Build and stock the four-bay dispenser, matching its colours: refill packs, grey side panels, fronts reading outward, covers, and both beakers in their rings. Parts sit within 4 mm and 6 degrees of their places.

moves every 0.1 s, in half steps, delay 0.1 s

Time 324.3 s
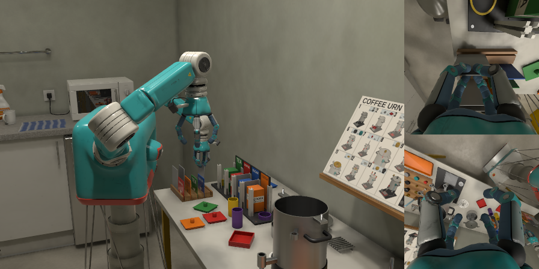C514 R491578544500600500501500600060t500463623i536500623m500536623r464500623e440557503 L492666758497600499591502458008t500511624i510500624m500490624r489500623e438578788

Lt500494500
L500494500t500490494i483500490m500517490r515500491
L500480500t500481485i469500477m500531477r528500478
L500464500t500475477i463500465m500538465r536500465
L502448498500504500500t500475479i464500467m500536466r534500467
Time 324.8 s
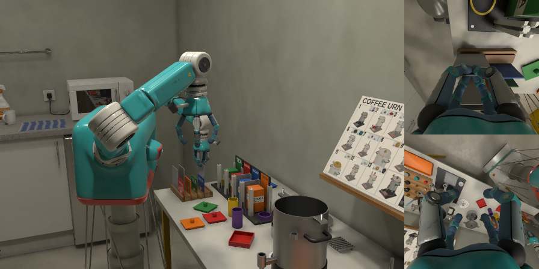C514 R491578544500600500501500600060t500463623i536500623m500536623r464500623e440557503 L492663758497600499591502458001t500507622i507500622m500492623r492500622e437576788

L505438493500512500500t500476481m500536467r534500468
L510426485502522500500t500477481i465500468
L518420469502532500500
L526424454502536500500
L535434443502536500500e548510494
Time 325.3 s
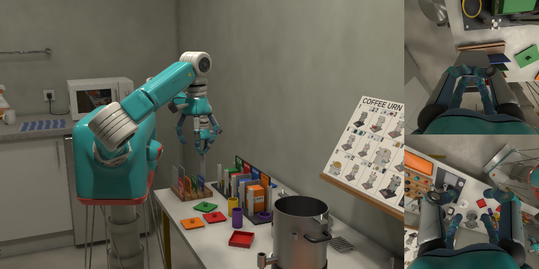C514 R491578544500600500501500600060t500463623i536500623m500536623r464500623e440557503 L496646754497600500582503442001t500507622i507500622m500492623r493500622e437573787

L540444434502536500500e563514490
L543452430502536500500
L545462426502536500500
L547466423502536500500
L549472423502536500500
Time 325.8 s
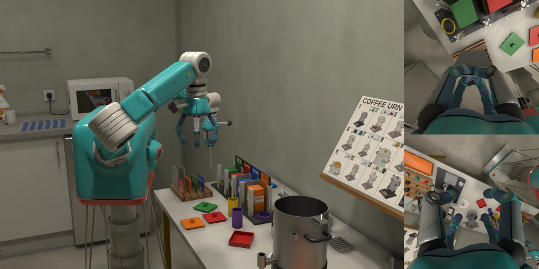C514 R491578544500600500501500600060t500463623i536500623m500536623r464500623e440557503 L507634735498600503558504419001t500507622i507500622m500492623r493500622e458578782

L549476423502536498500
L548478421500536498500
L546480421500536498500
L546484421502536498500e571500441
L548488421502536498500i465499468r534499467e568500435
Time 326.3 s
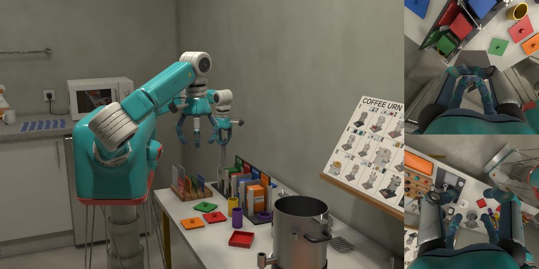C514 R491578544500600500501500600060t500463623i536500623m500536623r464500623e440557503 L520628715500600505528504404001t500507622i507500622m500492623r493500622e479581768

L548490421502536498500i465499468r534499467
L548492421500536498500i465499468r534499467
L548494419500536498500i465499468r534499467
L548494419499536496500i465499468m501536467r534499467
L548498421501536496500i465498468m501536467r534498467
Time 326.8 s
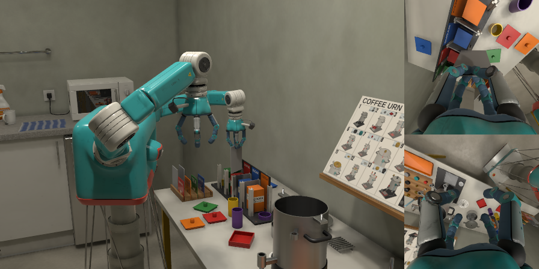C514 R491578544500600500501500600060t500463623i536500623m500536623r464500623e440557503 L535627691504600505491505400001t500507622i507500622m500492623r493500622e494582749

L548500421502536498500i465498468m501536467r534498467
L546504421500536498500i465498468m501536467r534498467
L545508424499534496500t500477482i465498469m501536467r534498467
L537514439499530496500i465498469m501536467r534498467
L527518456500524498500i465498469m501536467r534498467
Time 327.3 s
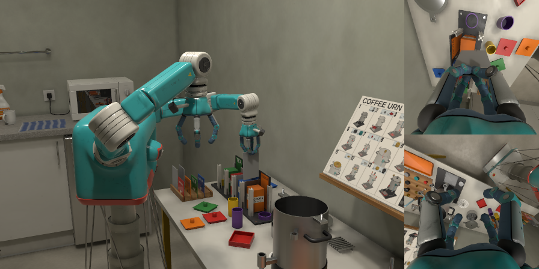C514 R491578544500600500501500600060t500463623i536500623m500536623r464500623e440557503 L547629672507600504463506407001t500507622i507500622m500492623r493500622e502583728

L513510478i465498469m501536467r534498467
L503502494i465498469m501536467r534498467
Li465498469m501536467r534498467
L498496500i465498469m501536467r534498467
Li465498469m501536467r534498467
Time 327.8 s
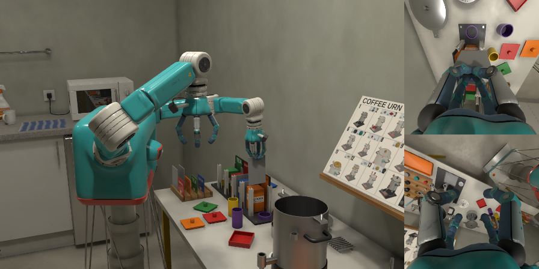C514 R491578544500600500501500600060t500463623i536500623m500536623r464500623e440557503 L550631668508600503456506410001t500507622i507500622m500492623r493500622e503584725

L498496500500502500500i465498469m501536467r534498467
Li465498469m501536467r534498467
Li465498469m501536467r534498467
Li465498469m501536467r534498467
Li465498469m501536467r534498467
L500500502500500498500i465498468m501536466r534498466
L504506503501500496500i465497468m501536466r534498466
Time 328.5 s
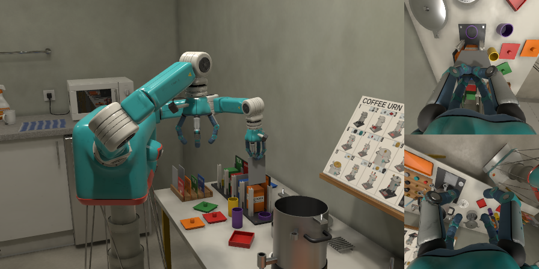C514 R491578544500600500501500600060t500463623i536500623m500536623r464500623e440557503 L550631668509600503455507411001t500507622i507500622m500492623r493500622e503584725

L509510505503502494500i465497468m501536466r534498466
L509510505505502493500i465497468m501536466r534498466
L507510505503502494500t501478482i465497468m501536466r534497466
L502510502i465497468m501536466r534497466
L498510502i465497468m501536466r534497466
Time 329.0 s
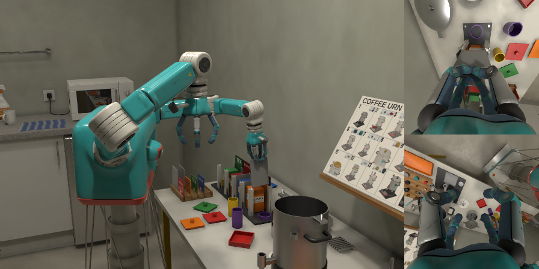C514 R491578544500600500501500600060t500463623i536500623m500536623r464500623e440557503 L552635670513599505455511412001t500507622i507500622m500492623r493500622e503586725

L498510498i465497468m501536466r534497466
L498508498i465497468m501536466r534497466
L494506499i465497468m501536466r534497466
L494506499i465497468m501536466r534497466
L498508500i465497468m501536466r534497466
